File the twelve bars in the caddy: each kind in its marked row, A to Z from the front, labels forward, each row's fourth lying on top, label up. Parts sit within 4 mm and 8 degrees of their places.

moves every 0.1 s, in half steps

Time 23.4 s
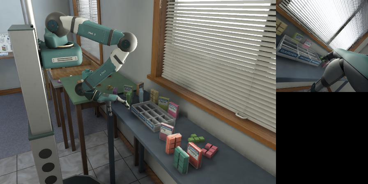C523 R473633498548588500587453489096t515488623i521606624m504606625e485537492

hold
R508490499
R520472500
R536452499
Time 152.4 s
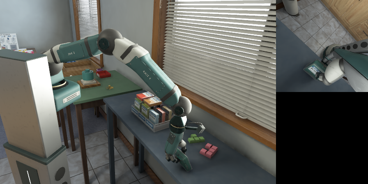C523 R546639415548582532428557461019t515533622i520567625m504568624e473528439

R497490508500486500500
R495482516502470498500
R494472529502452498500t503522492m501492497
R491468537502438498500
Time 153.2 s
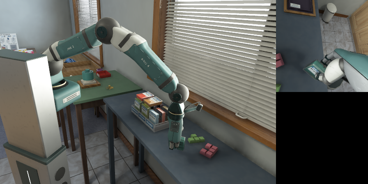C523 R542629430512580559479560423019t515532623i521566625m505567625e470519444

R494486545502426498500
R494490547502424498500
R494494547502424498500
R494496549502424498500
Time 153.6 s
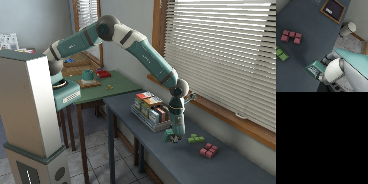C523 R540628440480579558523561424019t515532623i521566625m505567625e470517448

R494498549502426498500
R492498549502426498500
R492500549502426500500
R492502551500424500500
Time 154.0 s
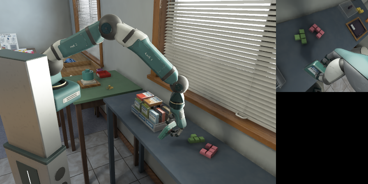C523 R537628450454579540559561447019t515532623i521566625m505567625e471516454

R492504551500424498500
R490506551500426498500
R490508549500426498500
R488514549500426498500
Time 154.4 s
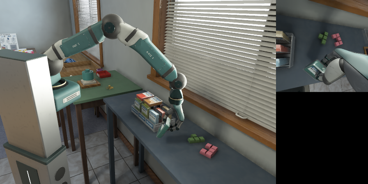C523 R535629459441580510579560487019t515532623i521566625m505567625e472516460

R488518547500430500500
R490520543500436500500
R493522531500454500500
R496522518500472498500
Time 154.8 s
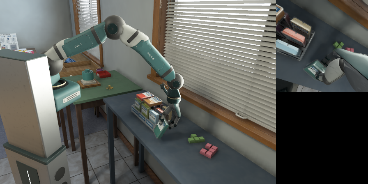C523 R533634466442580486578560518019t515532623i521566625m505567625e473518466

R499514508
R498504502500496500500
hold
hold
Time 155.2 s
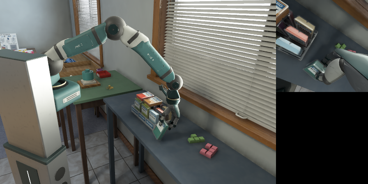C523 R533635466443580484577560521019t515532623i521566625m505567625e474518466

R500508500500502498500
R498516500
R498518498500502496500t503521492m500491496
R498516498t502516495i499488496m500493497
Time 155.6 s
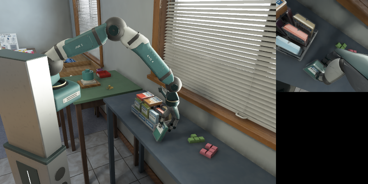C523 R532638466444581485579558520019t516532623i521566625m504566625e474519466

R504512502t501506499i500496499m500498499
R510510505500500502500t499499500i500501500m500502500
R517506507t499497500i500503500m500504500
R519504506500498502500t500500499i500501500m500501500
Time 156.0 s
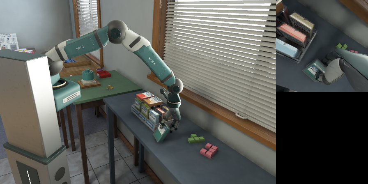C523 R535640467443581485578559520024t515529623i521568625m504569625e476522467

R519504506t500498500i500502500m500502500
R521508508500500502500t500492500i500506500m500506500
R521514508t500479501i500519500m500518500
R517518507t500491501i500506501m500505501
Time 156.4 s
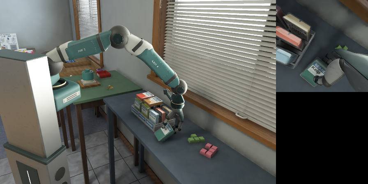C523 R539642469442580484577560521046t515518624i521579625m504580625e478527468

R508520503t500485500i500513500m500512500
R504518502500498496500t500495500i500503500m500502500
R500514500499498492500t500483500i500517500m500515500
R494510499499498490500t500493501i500508500m500503500
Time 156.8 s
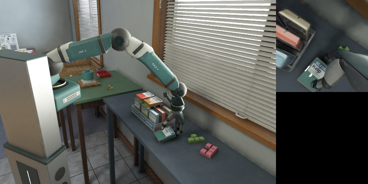C523 R540646469445582484579557521069t515505624i521591626m504589626e479530468

R490506499500496482500t500486500i500516499m500513500
R486502499500496476500t500494500i500507499m500506500
R486502499499496470500t500485498i500514497m500520499
R488506499499496468500t500493499i500502500m500512499
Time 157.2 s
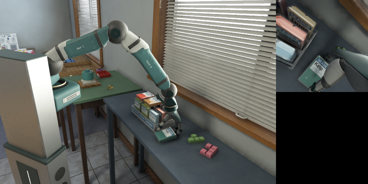C523 R538647469461590482588542524096t515492624i521605624m504603626e476522468

R492510499499496468500t500487496i500510496m500520494
R494510501498496472500t500491496i500505497m500510496
R496506500498498482500i500506497m500504498
Ri500504497m500498500
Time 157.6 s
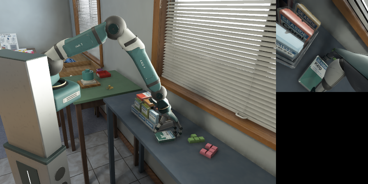C523 R537649469477595481593527525096t515482620i521608623m504615622e474518468

R500500500500500500500i500504497
Ri500504497m500498500
Rt500498499i500507496m500501499
R498502500499498494500i500507496
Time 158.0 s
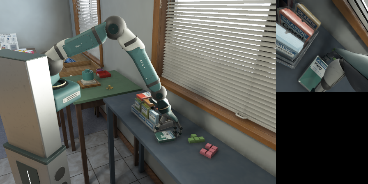C523 R538649469477595481593527525096t515481620i521608623m504613622e474518468

R496506500499496488500
R494508501498494480500t500499499i500505497
R494510501498496472500i500504497
R494512501499498470500i500504497
